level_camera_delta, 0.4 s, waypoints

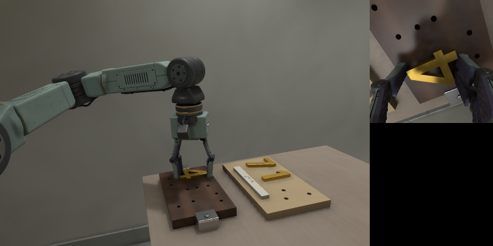R 0 284 587, 0 100 0, -97 0 23, 68. Camera 320, -2 26 97, 100 8 0

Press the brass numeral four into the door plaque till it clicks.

R499497501499500500491
